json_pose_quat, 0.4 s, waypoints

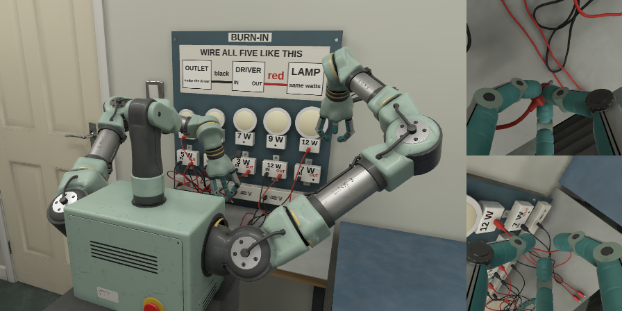R 503 -328 373, 56 1 -83, -83 -2 -56, 23, tips 0 -19 147, 17 10 146, -17 10 147. L 463 -11 141, 17 -23 -96, 0 -97 23, 5, tips 0 7 143, 11 -5 145, -11 -6 145. Base. Camera -505 -367 583, 91 32 -28, 34 -94 2
{"right": {"position": [0.503, -0.328, 0.373], "rotation": [0.206, -0.684, 0.669, -0.205], "gripper": 0.023, "thumb": [0.000, -0.019, 0.147], "index": [0.017, 0.010, 0.146], "middle": [-0.017, 0.010, 0.147]}, "left": {"position": [0.463, -0.011, 0.141], "rotation": [0.116, 0.990, 0.008, 0.085], "gripper": 0.005, "thumb": [0.000, 0.007, 0.143], "index": [0.011, -0.005, 0.145], "middle": [-0.011, -0.006, 0.145]}, "base": [0.000, 0.000, 0.000]}

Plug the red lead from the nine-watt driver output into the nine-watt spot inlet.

{"right": {"middle": [-0.016, 0.009, 0.146]}, "left": {"position": [0.469, -0.049, 0.189], "rotation": [0.198, 0.937, 0.252, 0.141], "gripper": 0.003, "thumb": [0.000, -0.002, 0.138], "index": [-0.014, 0.003, 0.129], "middle": [0.013, 0.003, 0.129]}}
